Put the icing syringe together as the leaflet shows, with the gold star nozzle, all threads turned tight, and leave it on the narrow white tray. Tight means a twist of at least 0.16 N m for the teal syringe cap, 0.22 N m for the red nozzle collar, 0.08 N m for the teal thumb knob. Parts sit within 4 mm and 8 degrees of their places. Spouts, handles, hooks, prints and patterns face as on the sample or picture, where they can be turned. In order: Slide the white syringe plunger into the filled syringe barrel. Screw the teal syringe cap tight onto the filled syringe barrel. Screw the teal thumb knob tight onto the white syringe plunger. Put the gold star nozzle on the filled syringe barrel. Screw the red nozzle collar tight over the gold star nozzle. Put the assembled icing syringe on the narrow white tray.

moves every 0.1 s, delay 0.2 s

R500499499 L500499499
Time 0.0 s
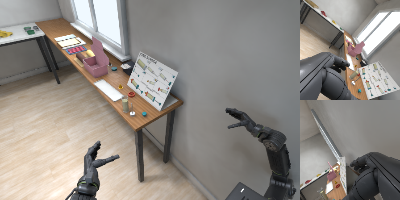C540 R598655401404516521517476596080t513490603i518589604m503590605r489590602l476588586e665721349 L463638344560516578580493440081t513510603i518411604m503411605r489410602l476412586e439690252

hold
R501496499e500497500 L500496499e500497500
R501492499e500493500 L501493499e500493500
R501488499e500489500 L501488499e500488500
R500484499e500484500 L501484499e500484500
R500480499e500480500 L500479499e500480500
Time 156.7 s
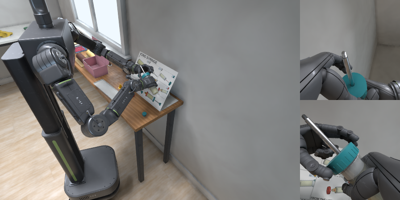C540 R503659480516576563584456532000t513530602i517547603m504534598r489542601l476555591e442645378 L495645483530513406418553481064t513499605i520423605m505422605r492466556l482467550e405636558

hold
hold
hold
Rm500499500r501498499l501499500
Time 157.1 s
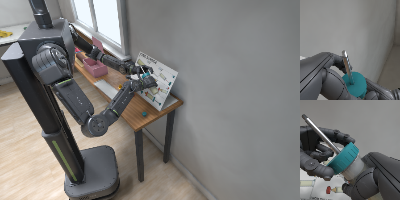C540 R503659480516576563584456532000t513530602i517547603m504534598r489542601l476555591e442645378 L495645483537509407414542470064t513499605i520423605m505422605r492466556l482467550e397644554

hold
hold
Ri500492498m500498499r501496498 L498499499
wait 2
Ri499490497
hold
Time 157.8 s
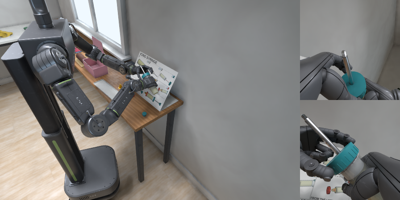C540 R503659480516576563584456532000t513530602i518547604m504535598r490541600l477555591e442645378 L495645482537509407414542470064t513499605i520423605m505422605r492466556l482467550e396644554

hold
L499501499499500499500
Ri500489496r500498499 L499502499498499498500
L499502498
Lt500498500i500504500m500503500
Ri500491497r500499500 L499500499499500499500t500496500i500506500m500505500
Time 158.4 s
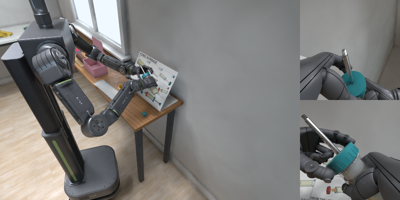C540 R503659480516576563584456532000t513530602i518547604m504534598r490540599l477554591e442645378 L495646482537508408415543469064t513499605i520423605m505422605r492466556l482467550e396644553

Lt500496500i500506500
Lt500496500i500506500m501505500
Lt500496500i500505500m501505500
Ri499493498m500499499 Lt500496500i500505500m500505500
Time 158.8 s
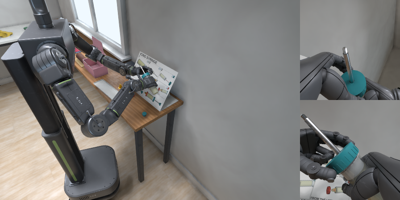C540 R503659480516576563584456532000t513530602i519547603m504534598r490540600l477554591e442645378 L495646482538506408415543469055t513496605i520429605m505427605r492466556l482467550e396645553

Lt500496500i501500500m500505500
Lt500499500i500501500m500501500
Ri499491497 Lt500489499i499506500m500505499r500500499
Lt501479497i499511499m500510497r500500497l501500498
L499499500501501499500t501473495i499514498m499514497
L500499500505505493500i499514498
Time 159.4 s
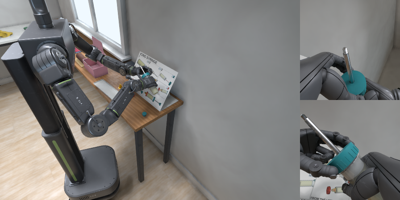C540 R503659480516576563584456532000t513530602i518547604m504535598r490540600l477554591e442645378 L495646482538506408415543469047t513491604i520432605m505431605r492466555l482467550e397645553

L501498500511511485500t501472494i499516497m500515496r500500498l500500498
L502497500520520472500r500500498
L503496500528529461500r500500498l500500498
L502496500534536453500
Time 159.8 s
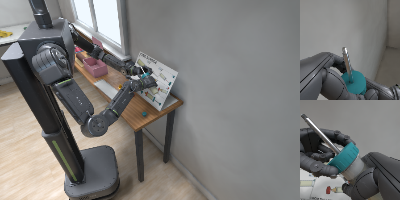C540 R503659480516576563584456532000t513530602i518547604m504535598r490540600l477554591e442645378 L495646482532509406418553477045t513491605i520433605m505432605r492466552l482467547e400642555

L501495499537539450500m499513497r500500498l500499498
L500495498538539449500
L499494497538539448500
L499494496538539448500m500513497r500499498l500499498
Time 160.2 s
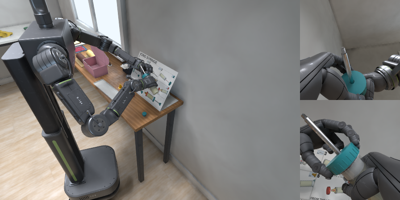C540 R503659480516576563584456532000t513530602i518547604m504535598r490540600l477554591e442645378 L496646482510529405448583520045t514492605i520434605m505433605r492466550l482467545e419626556

L498494495538540448500
L497495495537539448500
L497495495537539448500e529445480
L496496496537539448500t499471494i498514498r499499499
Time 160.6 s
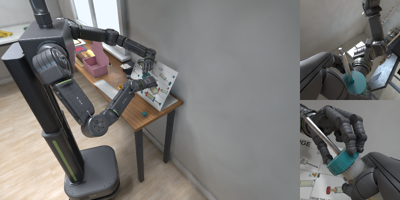C540 R503659480516576563584456532000t513530602i518547604m504535598r490540600l477554591e442645378 L495646481500568426524571566045t514492605i520434605m505433605r492466548l482465543e434612549

L495496496537540448500
L494498496537540448500
L494498496537539448500
L494500497537539447500
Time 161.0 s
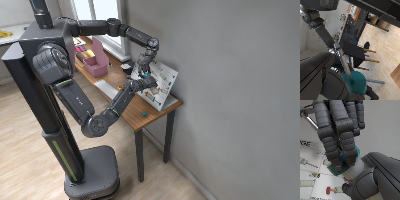C540 R503659479515576564584456532000t513530602i518547604m504535598r490540600l477554591e442645378 L495646481520587455578513561045t514492605i520434605m505433605r491465547l482465543e441595545

L494500497537539447500
L494501498536540448500
L494502499536540448500e499456483
L494503499536540449500e501478487
